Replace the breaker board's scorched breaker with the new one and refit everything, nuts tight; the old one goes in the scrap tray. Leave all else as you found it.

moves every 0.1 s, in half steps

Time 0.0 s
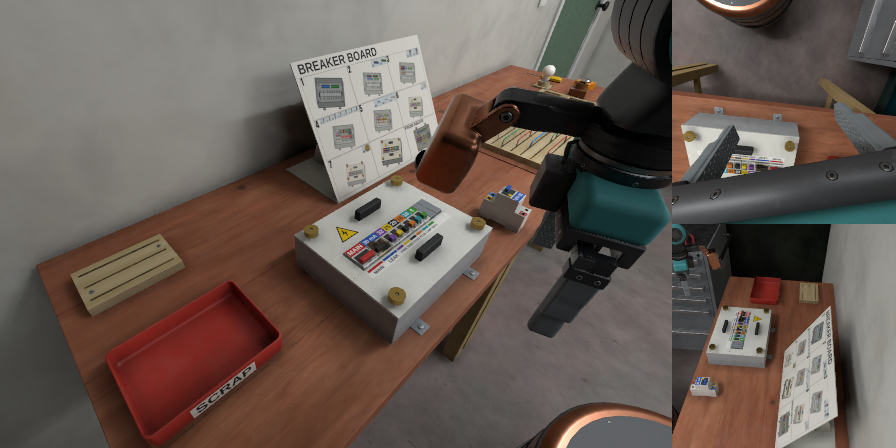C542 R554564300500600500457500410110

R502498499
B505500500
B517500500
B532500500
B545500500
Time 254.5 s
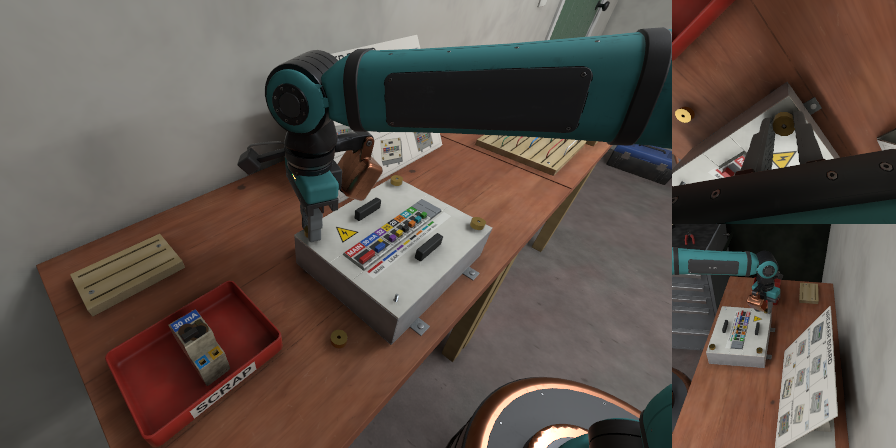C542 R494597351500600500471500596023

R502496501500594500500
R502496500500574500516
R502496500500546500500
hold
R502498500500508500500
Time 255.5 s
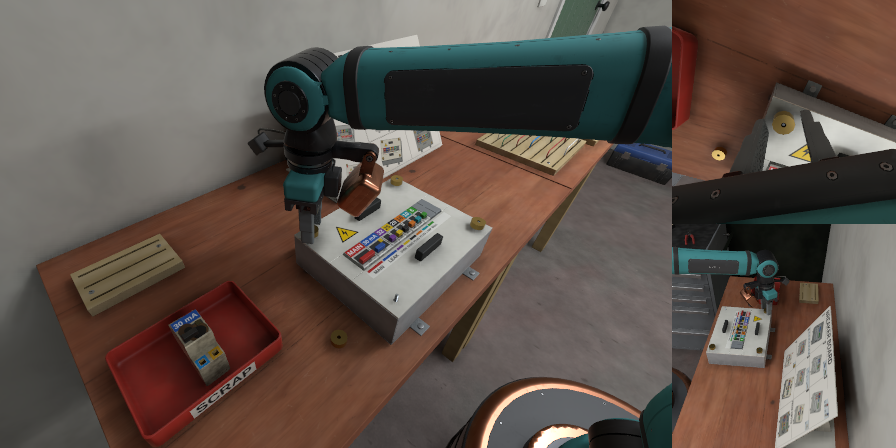C542 R494596351500600500519500598038

R510450469500436500500
R519460447500404500504
R523476429500382500500
R525492420500374500500
R527504418500372500500
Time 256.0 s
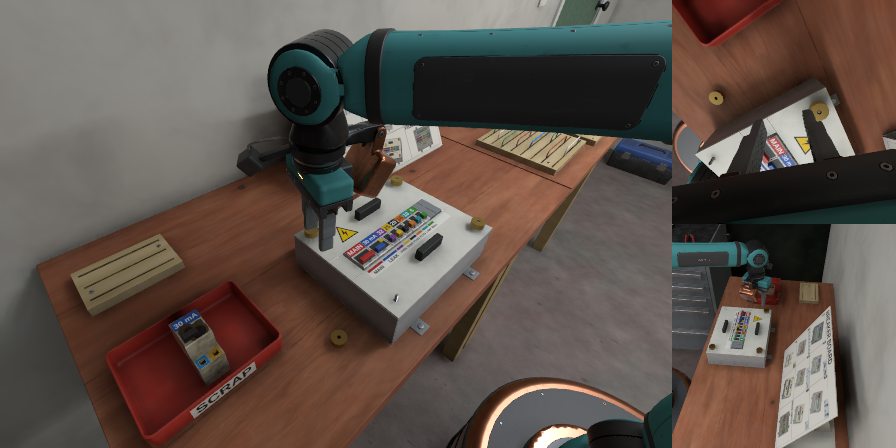C542 R497589340500600500453500588042

R527512419500372500500
R527518419500372500500
R526522421500372500500
R524528423498372501500
R525536427498372501500
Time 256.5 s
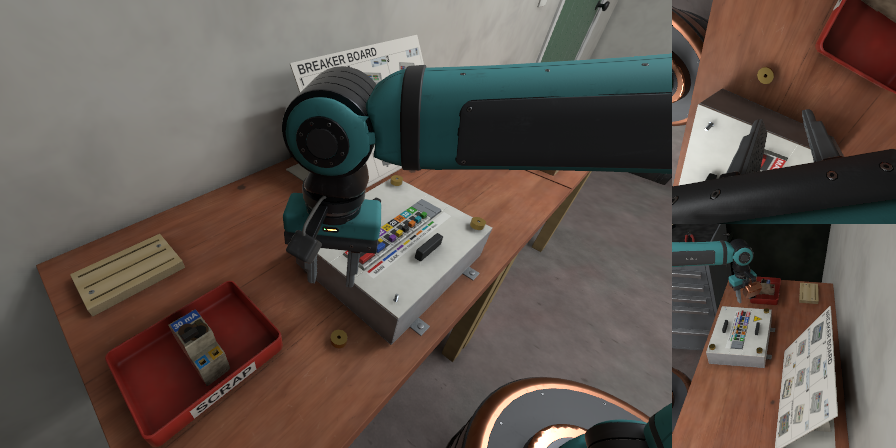C542 R502594323500600500401500512042

R523548437500372500500
R518556445500372500500
R515558463500372500500
R509554478500380500500
R505536491499416502500
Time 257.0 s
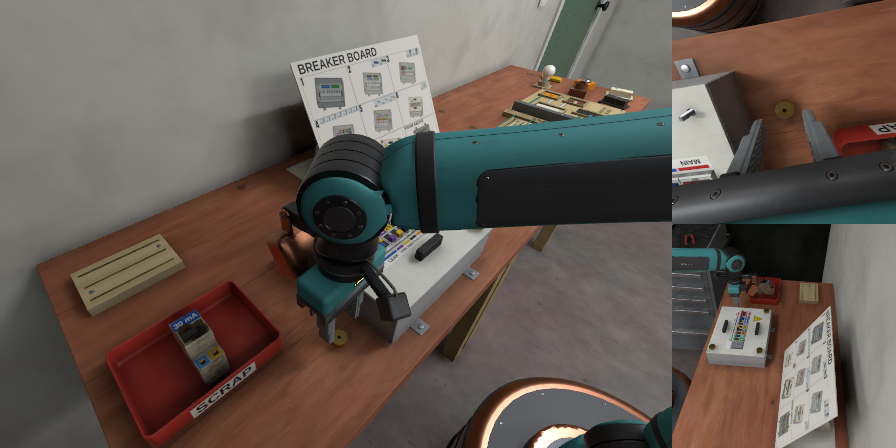C542 R506605312500600501433501426042

R503516497499456501500
R502504499
hold
hold
R502512499
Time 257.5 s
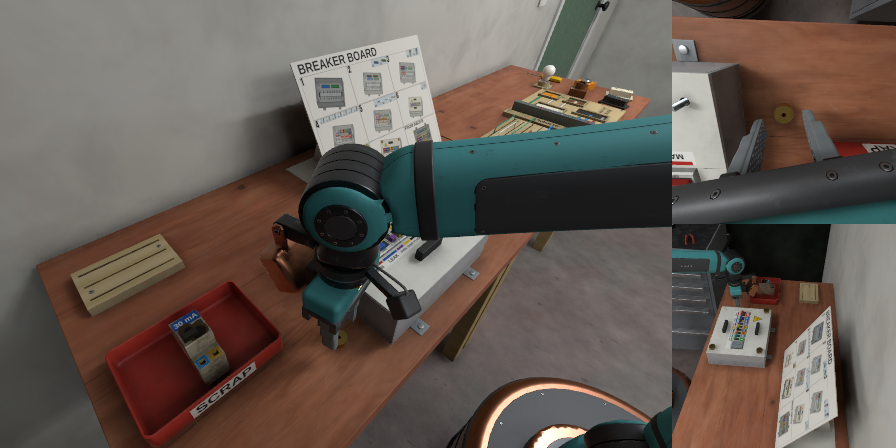C542 R506608312500600500449500414042

R502526499
R502534499
R503530501
R503522501
R503516501
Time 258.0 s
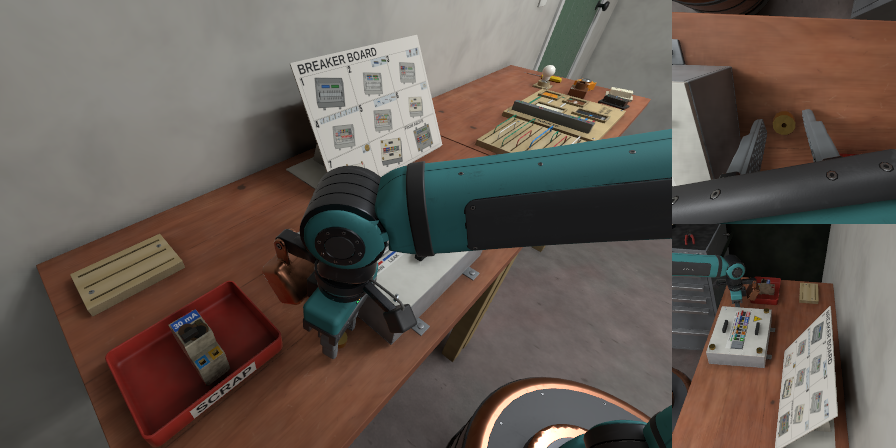C542 R506614312500600500449500414042

hold
hold
hold
R502498499500500500460
R502498499500500500460
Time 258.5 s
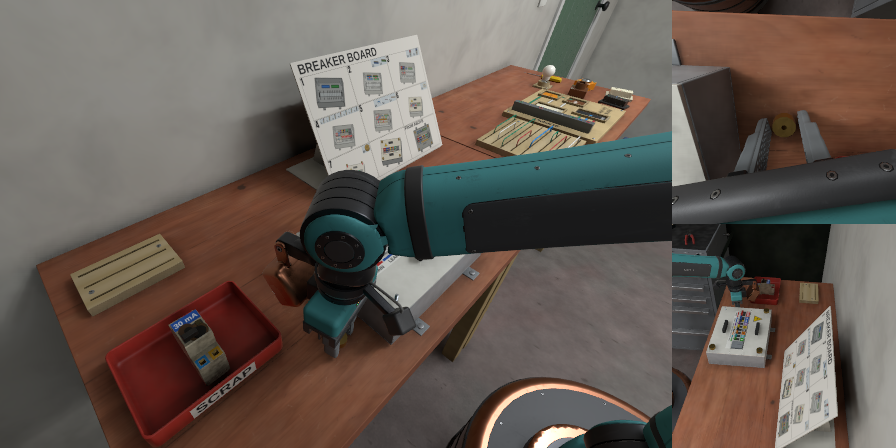C542 R506615312500600500449500414024

R502498499500500500468
hold
R502494499
R503490501
R501482502
R501472502
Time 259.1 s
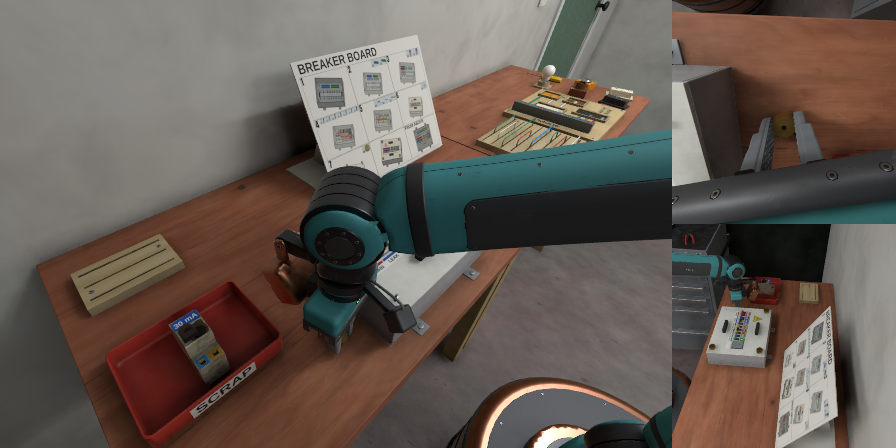C542 R506614312500600500449500414024

R502472499
R502480499
hold
hold
hold
hold
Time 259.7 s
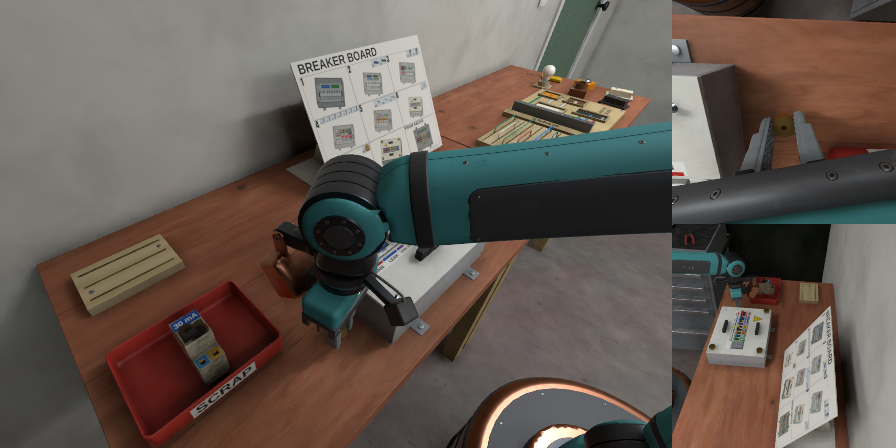C542 R506611312500600500449500414024

R503480501500498500500
R503466501500488500500
R504454500500454500500
R504454500500418500500
R507454501500394500500
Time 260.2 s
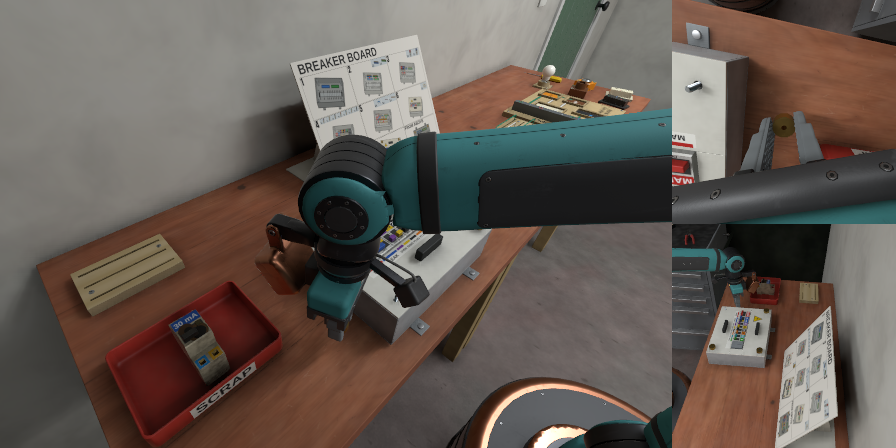C542 R506605312500600500469500405024

R511454503500384500500
R515456504500382500500
R520458507500380500500
R525462507500380500500
R528464510500380500500
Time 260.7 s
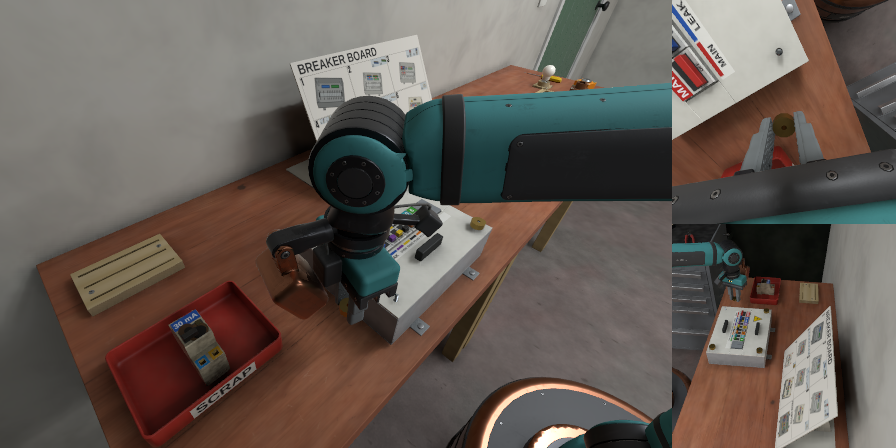C542 R508597313500600500546500411024

R532468509500380500500
R534472510500380500500
R536474511500380500500
R537478513499380498500
R539482512499380498500
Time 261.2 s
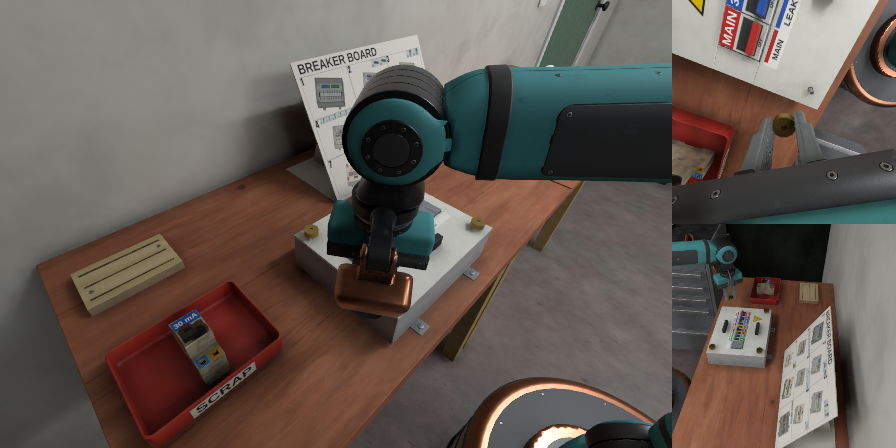C542 R515591315499600500598501482024

R541484512500380500500
R541490512502380500500
R541496511502382501500
R533510509501394498500
R523520506500410500500
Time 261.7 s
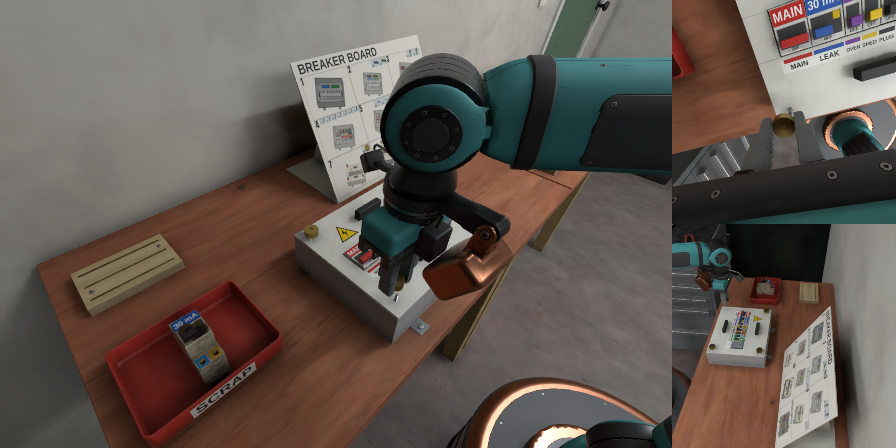C542 R524589318500600500576500565024

R511518503500442500500
hold
hold
hold
hold
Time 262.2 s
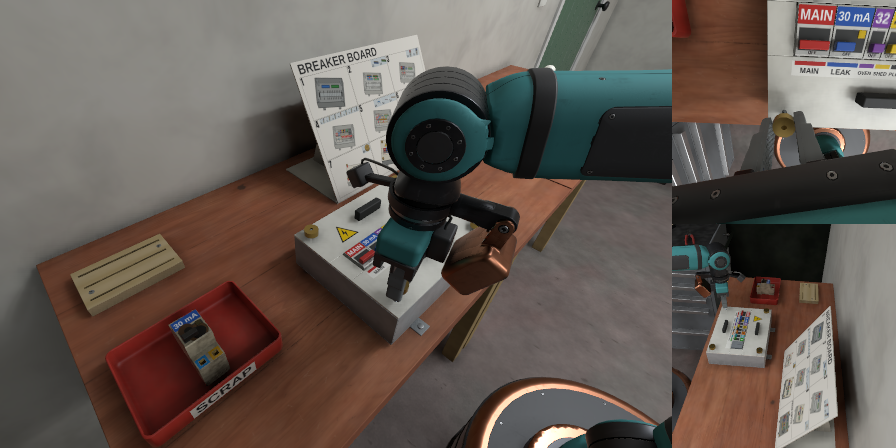C542 R525592318500600500550500586024

R500506500
R500512500
R502516499
R502512499
R503512501
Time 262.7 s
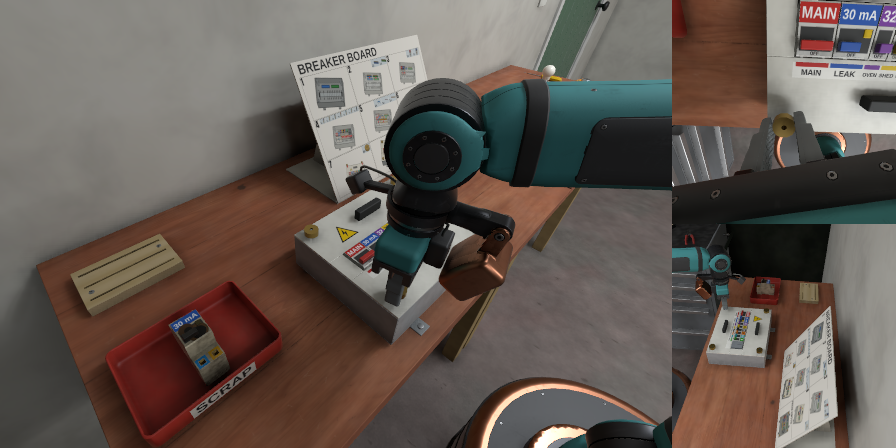C542 R525594318500600500551500586024

R503512501
R502512499
R502510499
R502506499
hold
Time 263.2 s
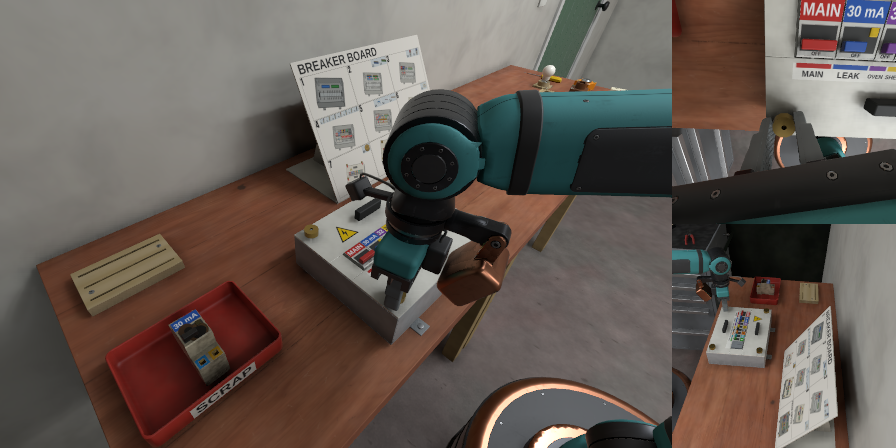C542 R525597318500600500551500586024

hold
R502500499500546500500
R502500499500592500500
R502500499500626500500
R501500499500636500500
R501500498500640500500
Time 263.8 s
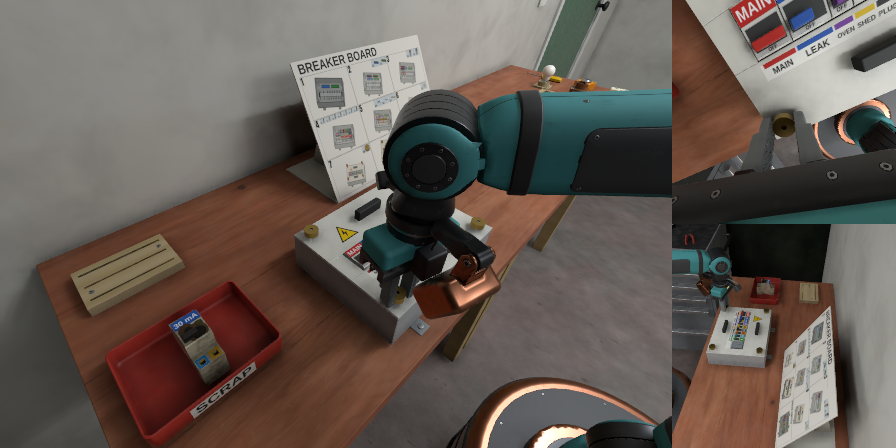C542 R525597318500600500587500550024

R501500498500640500500
R500500500500640500500
R500500500500640500500
R500500500500642500500
R500500500500634500510
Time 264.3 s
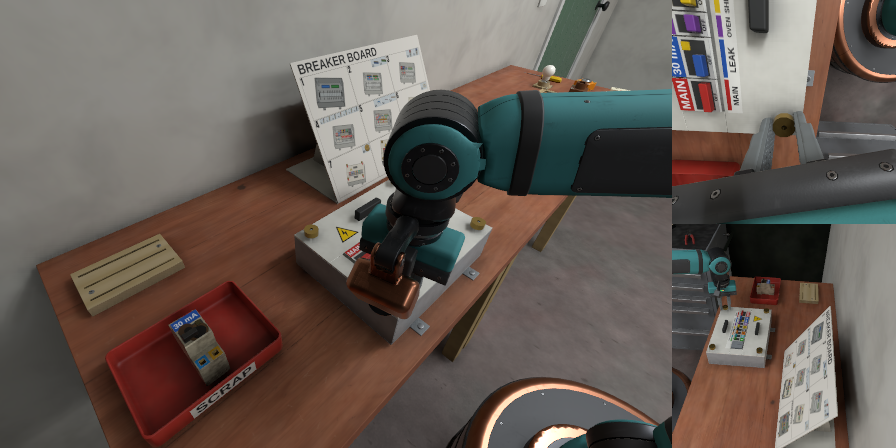C542 R526597318500600500581500441024

R500500500500594500508
R500500500500550500500
hold
R502496497
R498496492
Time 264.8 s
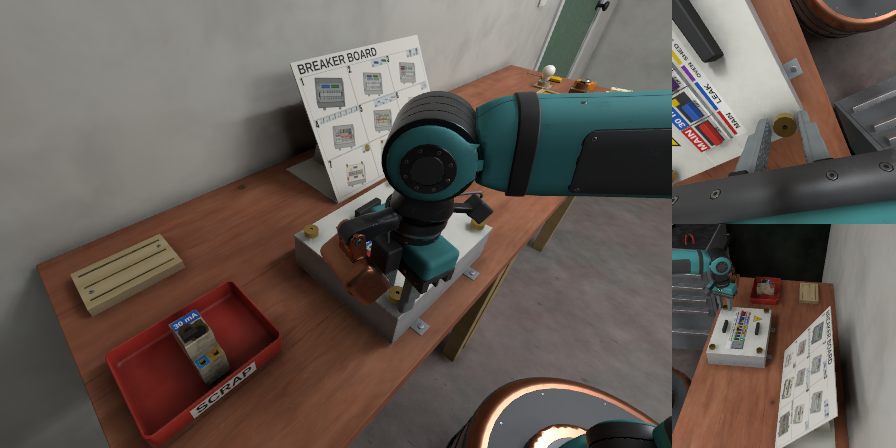C542 R525597319500600500550500413032

R496496486
R501498487
R508498493
R519498504
R527498509
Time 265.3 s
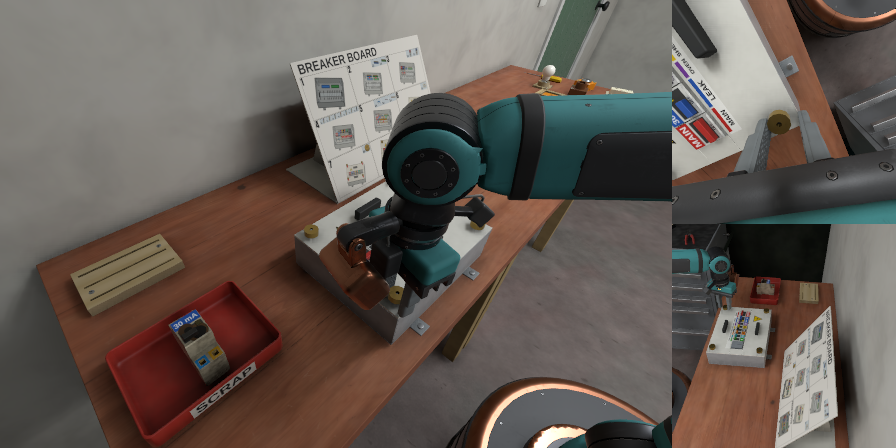C542 R525597317500600500550500413032

R533498510
R534498506
R533498496
R529498482
R523498472
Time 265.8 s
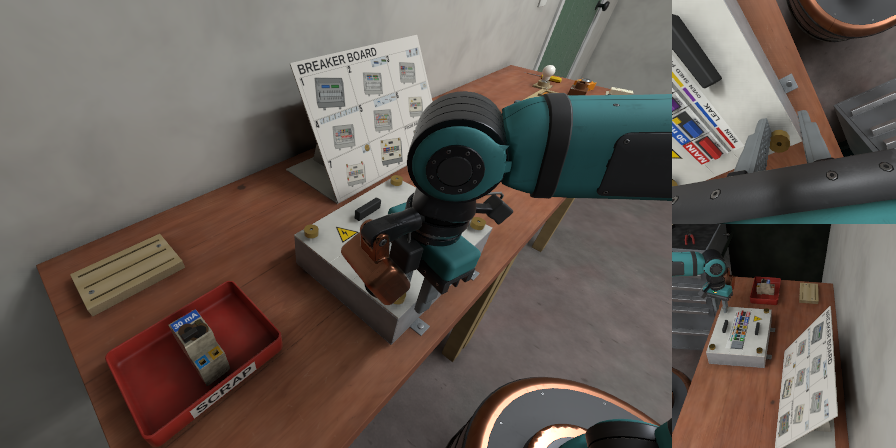C542 R531597319500600501550501413033

R516498468
R504498468
R492498470
R480498475
R472498480
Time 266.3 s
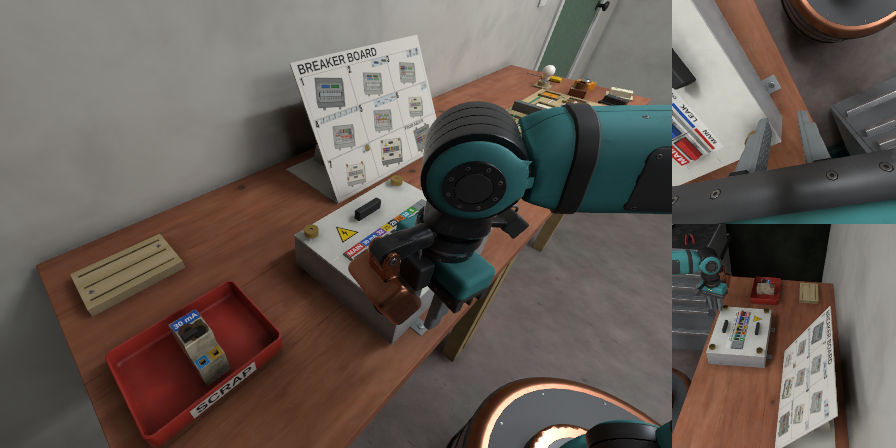C542 R532597312501600500550500413031

R470498483
R471498486
R471498495
R470498504
R472498516
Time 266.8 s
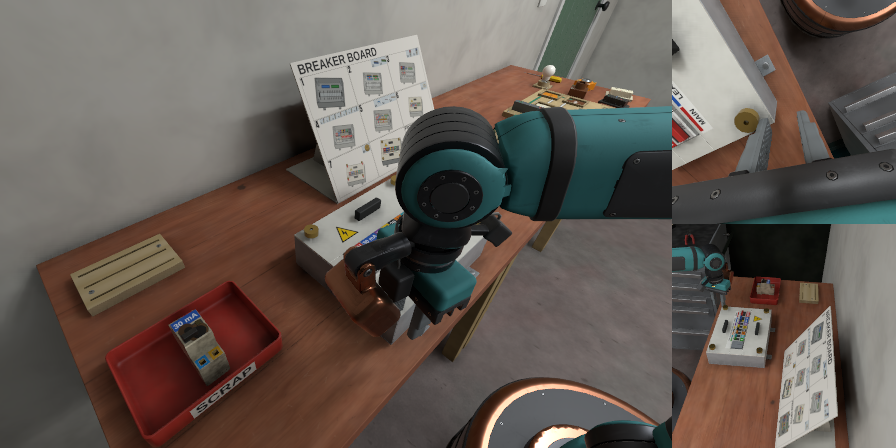C542 R527597309501600500550499413031

R480498527
R491498532
R498498531
R512498530
R523498527
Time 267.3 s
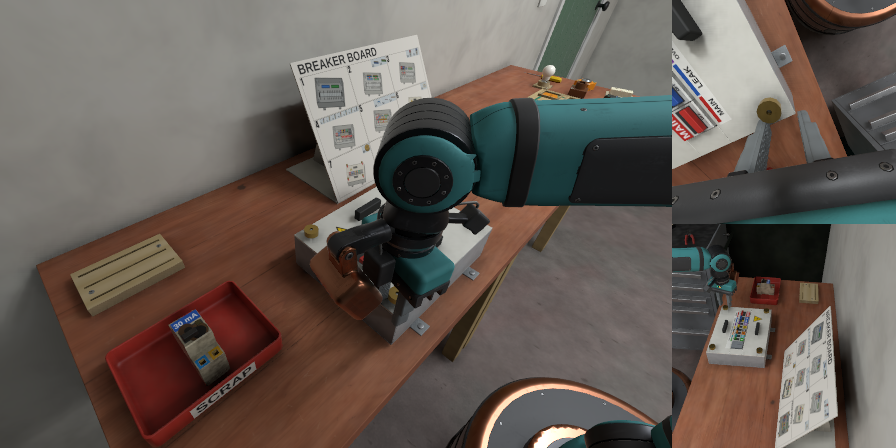C542 R523597314500600500550500414032

R534498522
R535496516
R535496511
R534496508
R533498496
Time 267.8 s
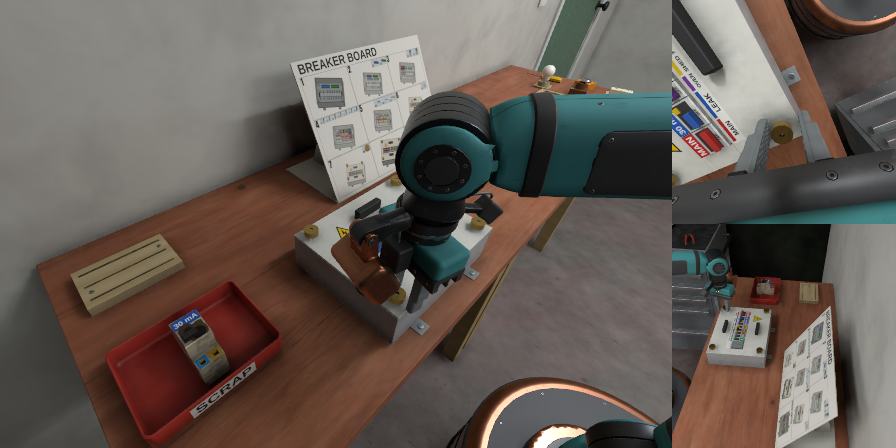C542 R529597319499600500550501413033

R531498483
R525498473
R518496469
R506498469
R494498471
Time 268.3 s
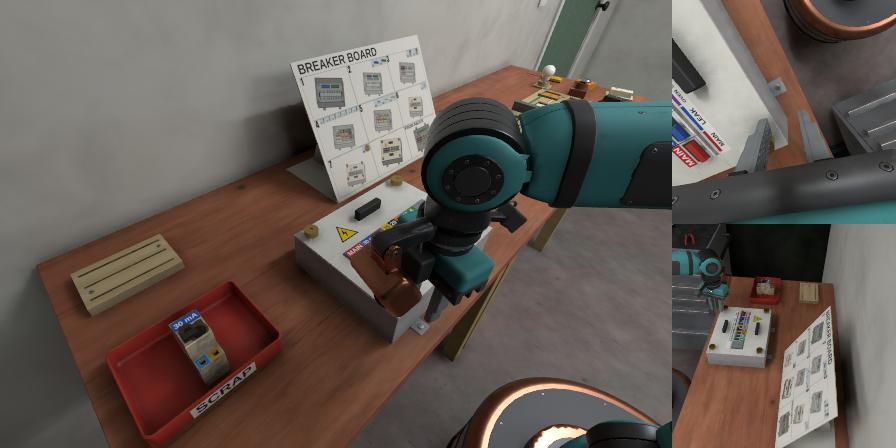C542 R534597314500600501550500413032

R482498476
R474498478
R471498483
R471498486
R472498493
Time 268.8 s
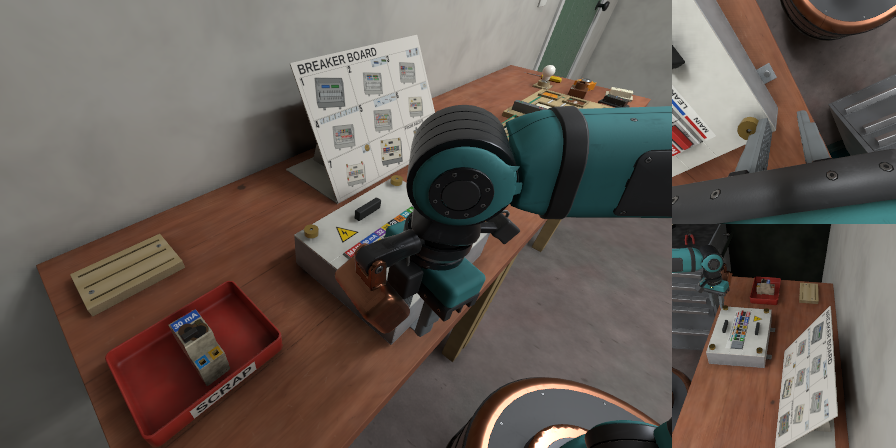C542 R529597309501600500550500413031

R469498501
R473498515
R479498525
R487498530
R495498532
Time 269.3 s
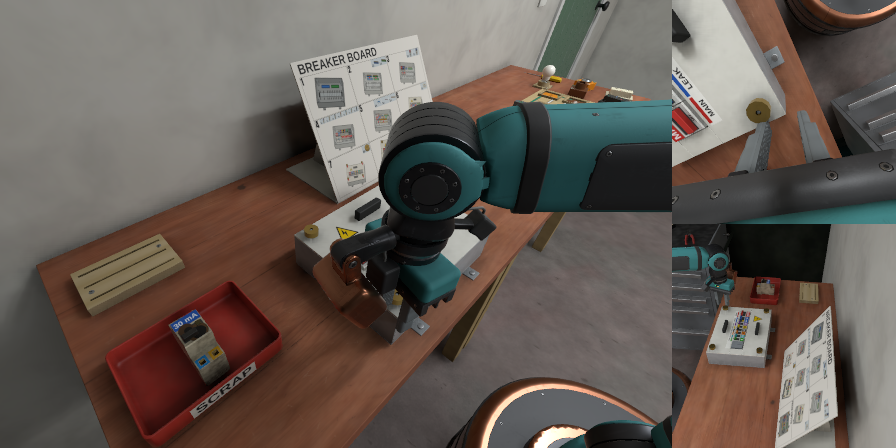C542 R523597312500600500550500414032

R510498531
R523498527
R532498521
R532498516
R523496511
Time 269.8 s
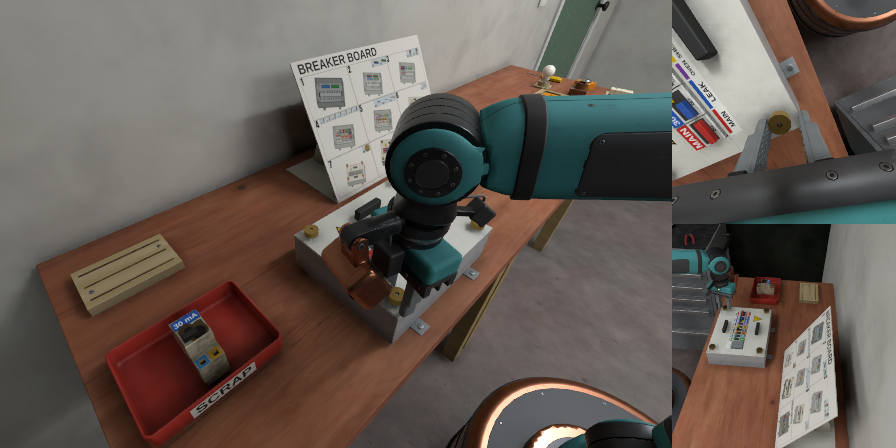C542 R525597317499600500550501414033

R512496512
R499498506
R490498501
hold
hold
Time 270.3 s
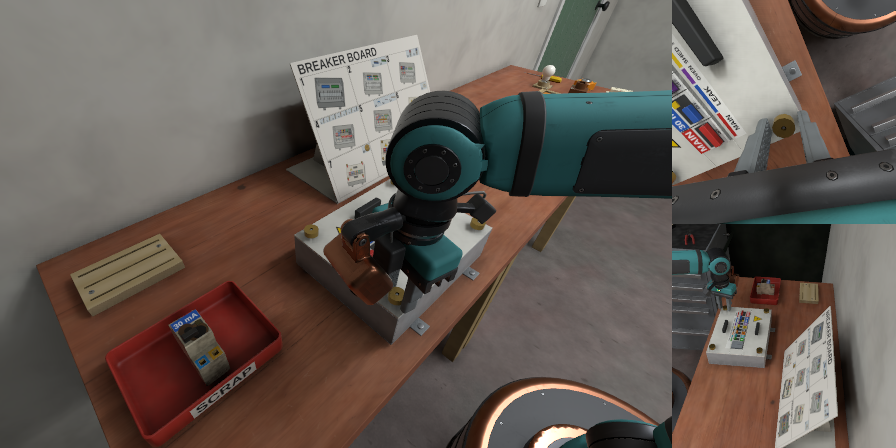C542 R526597318500600500550500413032

hold
R501498498
hold
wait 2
R502498501500456500500
R502498501500414500500
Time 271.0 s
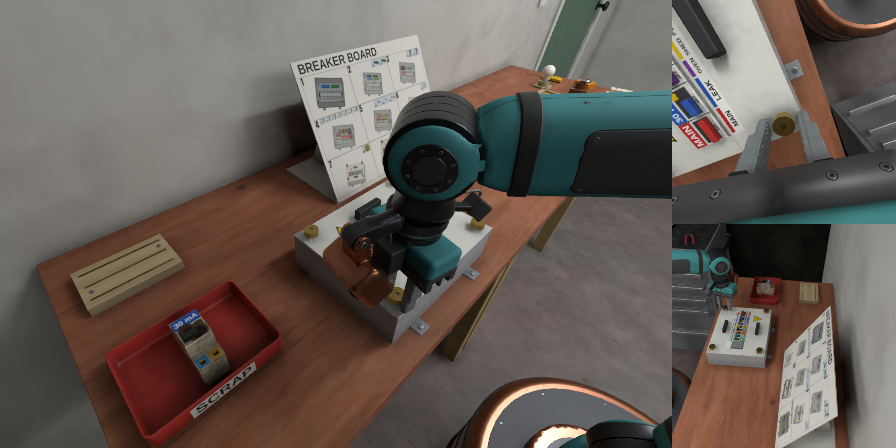C542 R526597318500600500561500421032

R503498499500382500500
R501498499500374500500
R502498499500372500500
R502498499500372500500
R502498499500372500500
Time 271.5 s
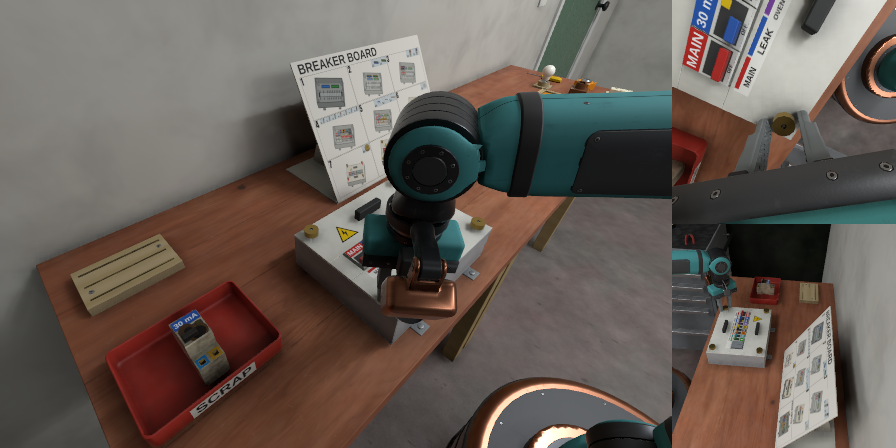C542 R526597318500600500600500502032

R502496500500372500500
R502498500500372500500
R502498501500378500500
R503498499500414500500
R501498498
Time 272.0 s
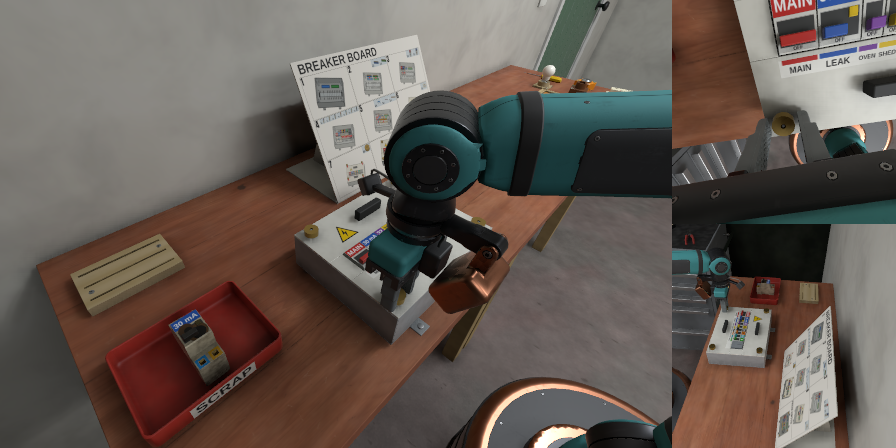C542 R526597318500600500568500573032

R501498499500486500500
R500498500500496500468
hold
hold
hold
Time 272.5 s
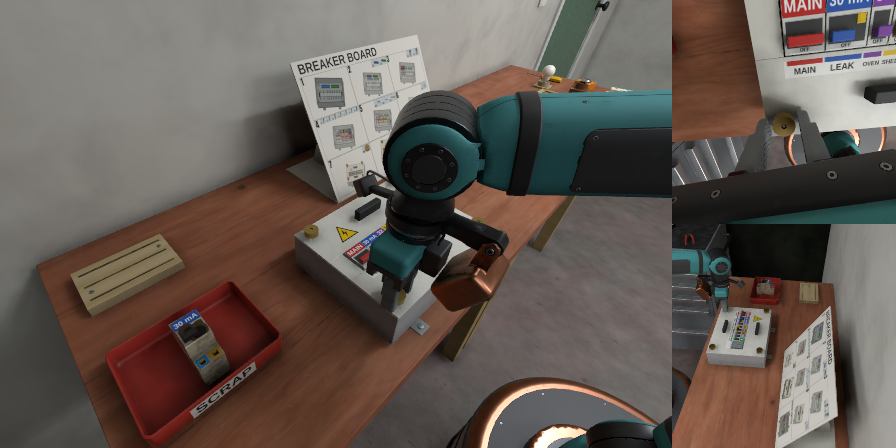C542 R525597318500600500563500578025

hold
hold
R503498500500508500500
R503498500500544500500
R503498500500584500500
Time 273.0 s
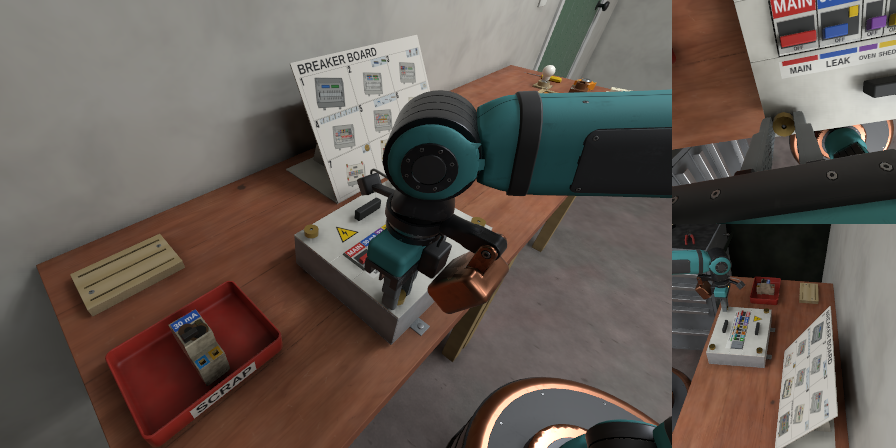C542 R525597318500600500573500568023

R503498500500614500500
R503498500500624500500
R503498499500628500500
R503498499500628500500
R502498498500628500500
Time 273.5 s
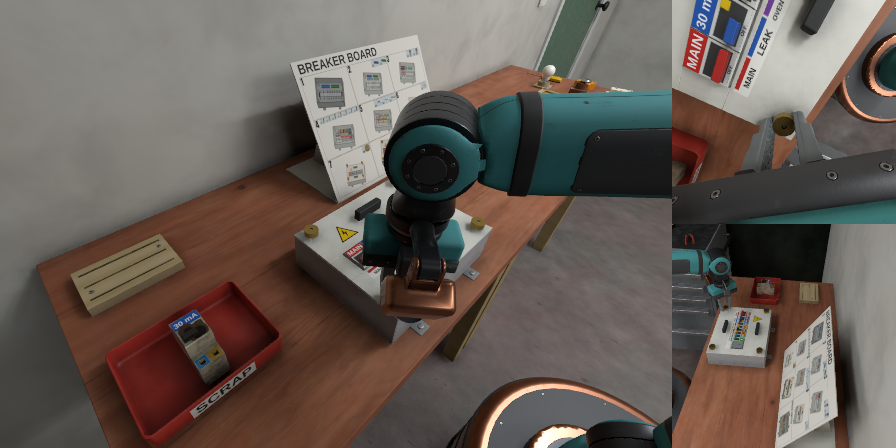C542 R525597319500600500598500482023

R502498498500628500500
R502498499500628500500
R502498499500628500500
R502498499500628500500
R501498498500628500500
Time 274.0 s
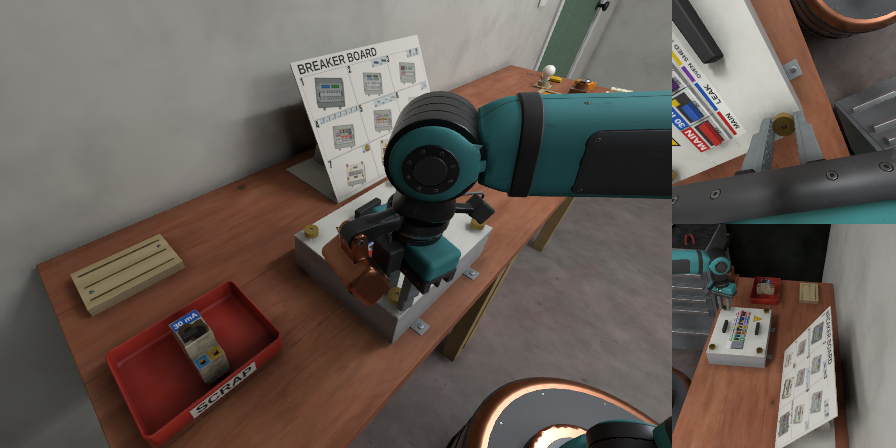C542 R526597318500600500550500414023

R501498498500628500500
R503498499500630500500
R502498500500630500500
R502496500500628500500
R502496500500628500500
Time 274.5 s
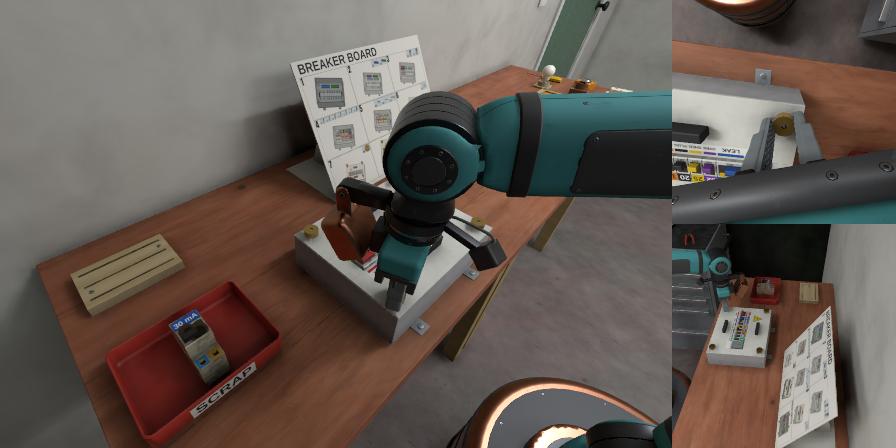C542 R526597318500600500449500414023

R502496499500628500500
R502496499500630500500
R501496501500630500500
R502498501500624500500
R502498501500614500500
